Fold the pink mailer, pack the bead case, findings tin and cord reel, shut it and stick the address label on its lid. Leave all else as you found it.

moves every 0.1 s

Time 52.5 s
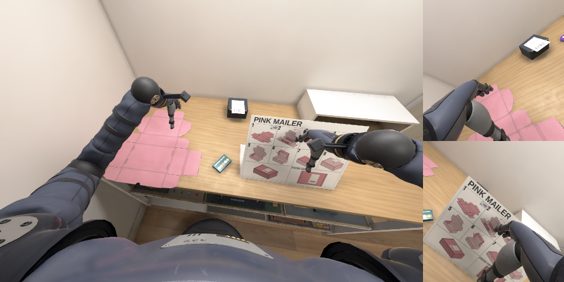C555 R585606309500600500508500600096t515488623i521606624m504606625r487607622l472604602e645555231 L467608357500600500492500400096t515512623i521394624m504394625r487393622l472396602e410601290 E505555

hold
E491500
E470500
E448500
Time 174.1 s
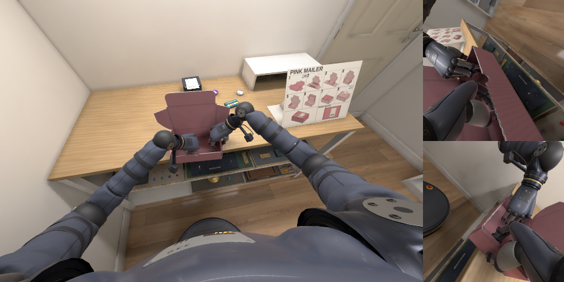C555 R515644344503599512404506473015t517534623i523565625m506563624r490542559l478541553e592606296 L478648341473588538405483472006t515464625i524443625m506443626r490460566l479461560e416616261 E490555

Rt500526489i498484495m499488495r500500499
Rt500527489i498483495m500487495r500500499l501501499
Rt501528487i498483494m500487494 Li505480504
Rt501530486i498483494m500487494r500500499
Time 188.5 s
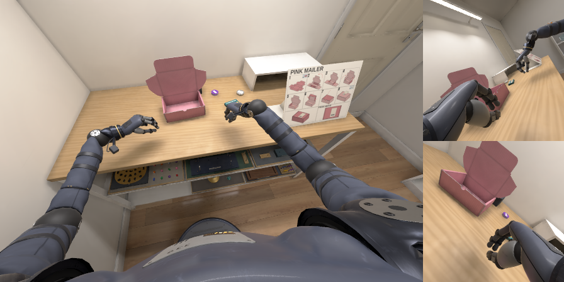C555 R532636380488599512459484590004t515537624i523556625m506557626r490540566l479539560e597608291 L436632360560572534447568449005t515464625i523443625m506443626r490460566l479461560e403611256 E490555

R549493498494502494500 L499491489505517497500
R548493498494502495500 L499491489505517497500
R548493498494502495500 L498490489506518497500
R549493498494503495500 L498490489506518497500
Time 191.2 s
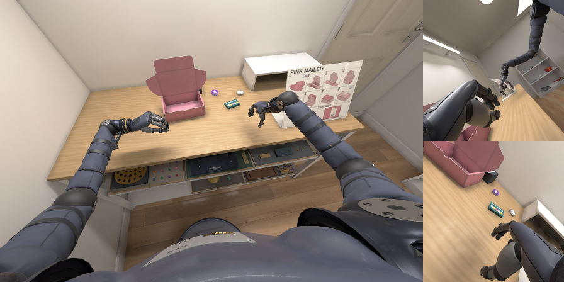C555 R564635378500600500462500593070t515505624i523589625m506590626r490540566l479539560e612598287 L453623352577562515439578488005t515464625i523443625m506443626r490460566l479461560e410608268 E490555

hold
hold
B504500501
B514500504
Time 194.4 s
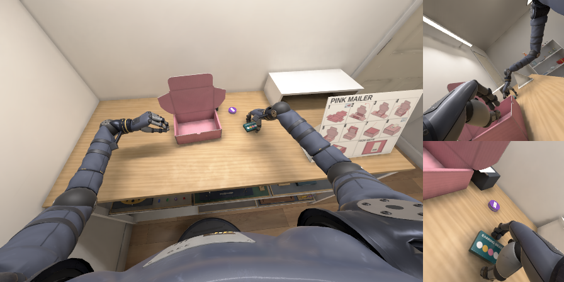C555 R564650381500600500464500593070t515504624i523589625m506590626r490540566l479539560e608603286 L453623352577562515439579488005t515464625i523443625m506443626r490460566l479461560e410608268 E490555

hold
Rt500504500i500495500m500496500
Rt500505500i500494500m500495500
Ri500494500
Rt500504500i500494500m500495500
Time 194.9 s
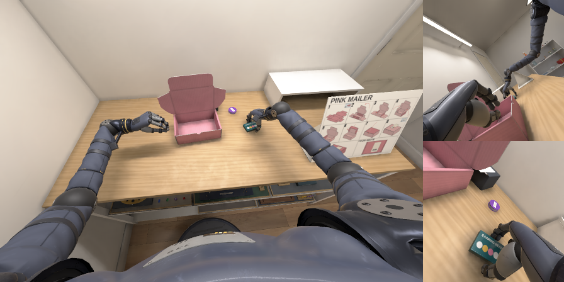C555 R564650381500600500464500593061t515508624i523584625m506585626r490540566l479539560e608603286 L453623352577562515439579488005t515464625i523443625m506443626r490460566l479461560e410608268 E490555

Rt500504500i500495500m500495500
Rt500504500i500495500m500495500
Rt500504500i500495500m500495500
Rt500504500i500495500m500495500
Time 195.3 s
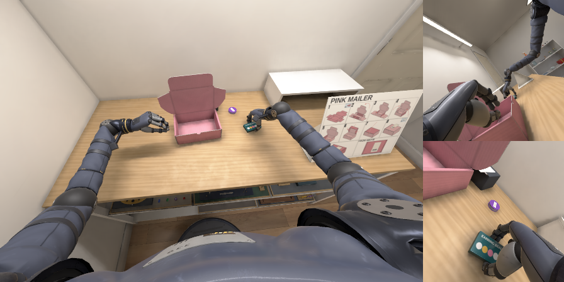C555 R564650381500600500464500593051t515513624i523578625m506579626r490540566l479539560e608603286 L453623352577562515439579488005t515464625i523443625m506443626r490460566l479461560e410608268 E490555

Rt500504500i501500500m500495500
Rt500499500i500501500m500494500
Rt501506500i500498500m500497499
Rt501516498i499492499m500493498r500500497l500500498
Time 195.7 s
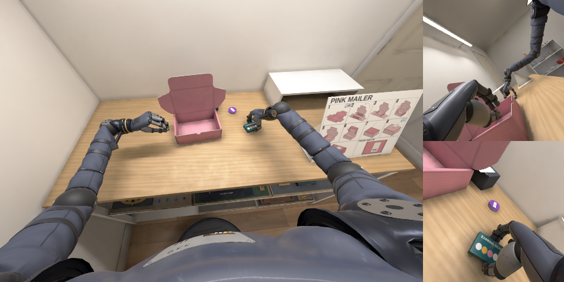C555 R564649381500600500464500593049t515512625i524577625m506576626r490540566l479539560e608603286 L453623352577562515439579488005t515464625i523443625m506443626r490460566l479461560e410608268 E490555

Rt502527495i499487498m500490496l501500497
Rt502527494m500488496r500500497
Rt502528494i499486498m500486496r500500497l501501497
Rr500500497
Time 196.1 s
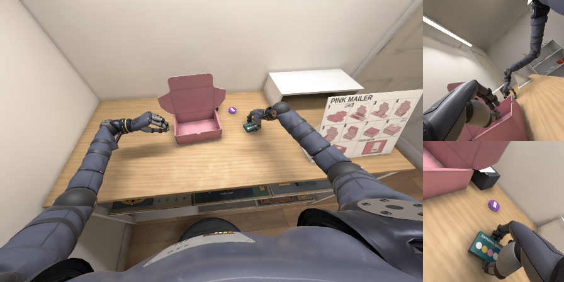C555 R564650381500600500464500593046t515515624i524576625m506576625r490540563l479539557e608603286 L453623352577562515439579488005t515464625i523443625m506443626r490460566l479461560e410608268 E490555

Rl500500498
Rt501527494r500500497l500500498
hold
R500496499r500501497l500501498
R500479495
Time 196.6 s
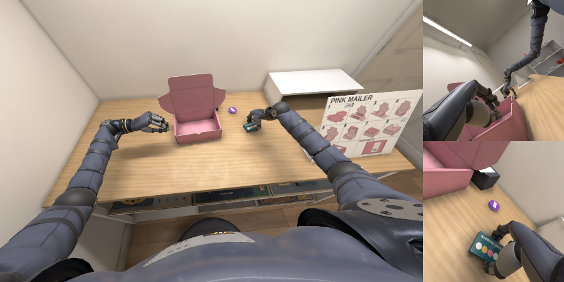C555 R564649380500600500464500593046t515515624i524576625m507576625r490540559l479540553e608603286 L453623352577562515439579488005t515464625i523443625m506443626r490460566l479461560e410608268 E490555

R500460490
R500451483t502527494r500501498l500501498
R497453477499499500500
R489460478499495500500
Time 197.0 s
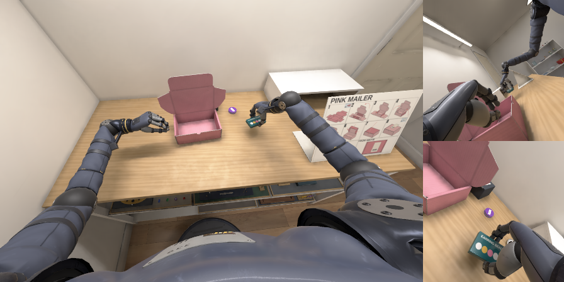C555 R563631374500600500463500593046t515515624i524576625m507576625r490541556l478541551e615597285 L453623352577562515439579488005t515464625i523443625m506443626r490460566l479461560e410608268 E490555

R479469483499490500500r499502499
R470482492500485500500
R464494500500482500500
R463500503499481500500
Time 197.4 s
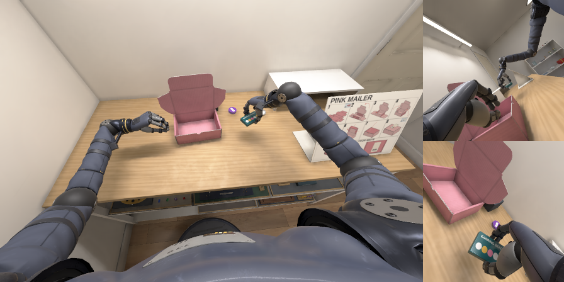C555 R552622370500600500445500584046t515515624i524576625m507576625r490543556l478542551e613596289 L453623352577562515439579488005t515464625i523443625m506443626r490460566l479461560e410608268 E490555

R464500504499481501500
R464500504500482501500
R464499504500482500500
R463499503500482500500
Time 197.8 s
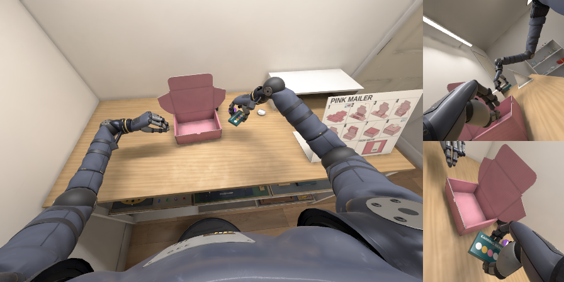C555 R536622371500600499424501565046t515515624i524576625m507576625r490543556l478542551e603597298 L453623352577562515439579488005t515464625i523443625m506443626r490460566l479461560e410608268 E490555

R463499503500482500500
R464499503501482501500
R465499503501482501500
R465499503500481500500
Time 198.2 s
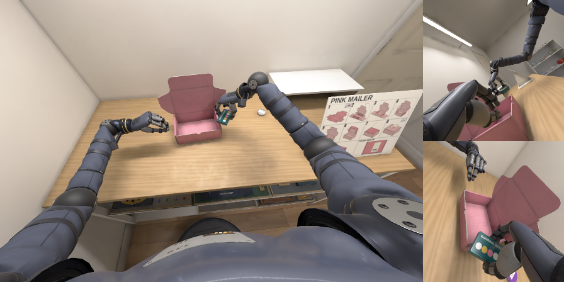C555 R520622373500600500409500542046t515515624i524576625m507576625r490543556l478542551e591596306 L453623352577562515439579488005t515464625i523443625m506443626r490460566l479461560e410608268 E490555

R464499503500481500500
R463501504500482500500
R465506504500483500500
R473521505500487500500
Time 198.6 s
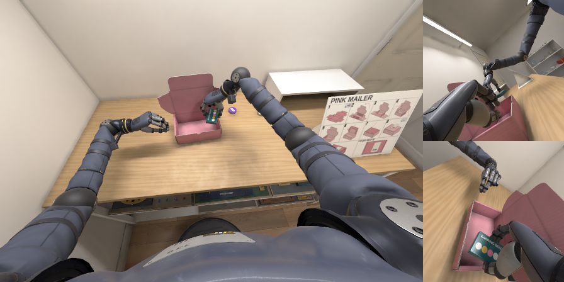C555 R505623374500600500401500516046t515515624i524576625m507576625r490543556l478542551e576592313 L453623352577562515439579488005t515464625i523443625m506443626r490460566l479461560e410608268 E490555

R483538505500492500500
R493548504
R499548502501499501500t503527494
R501537500
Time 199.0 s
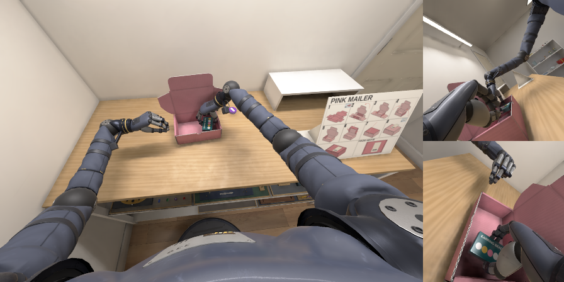C555 R500642376500600499400500508046t515515624i524576626m507576625r490543556l478542551e568596312 L453623352577562515439579488005t515464625i523443625m506443626r490460566l479461560e410608268 E490555

R500522499
R500512500
R500507500
hold
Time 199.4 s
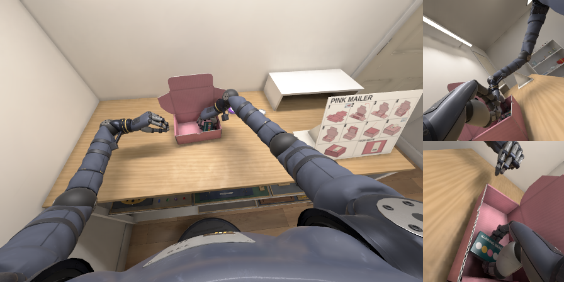C555 R500649376500600500400500508046t515515624i524576626m507576625r490543556l478542551e567598311 L453623352577562515439579488005t515464625i523443625m506443626r490460566l479461560e410608268 E490555

hold
Rt502521496i499489498m499490497
Rt501507499i500496499m500496499
Rt500499500i500501500m500501500
Rt500498500i500502500m500502500
Rt500497500i500504500m500503500
Rt500496500i500504500m500504500
Rt500493500i500508500m500509500r500498504l500499504
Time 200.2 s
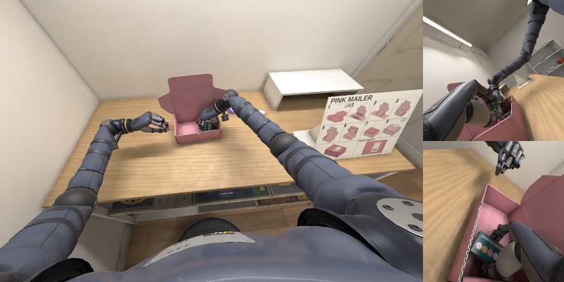C555 R500649376500600500400500508053t515511624i524580625m507579625r490543556l478542551e567598311 L453623352577562515439579488005t515464625i523443625m506443626r490460566l479461560e410608268 E490555

Rm500510500r500499504l500499503
Rt500495500m500509500r500498507l501498506
Rr500500504l500499503
Rr500500504l500500503
